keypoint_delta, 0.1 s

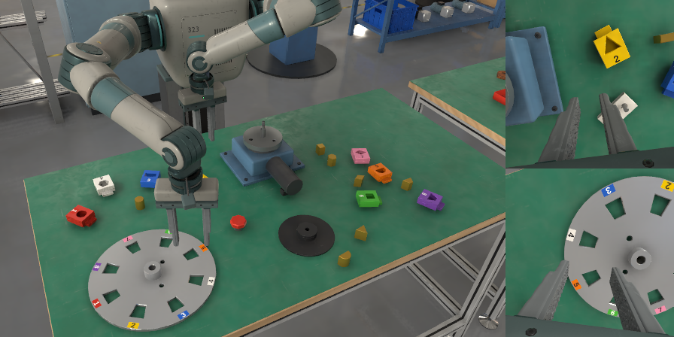R -124 774 732, 0 100 2, -100 0 -4, 58. L -126 773 1145, 1 100 1, -89 1 -45, 28. Base. Camera 1717, 1 61 79, 100 -2 0

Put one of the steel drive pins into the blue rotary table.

R510536474502499494502500499 L472536498498500499497500500
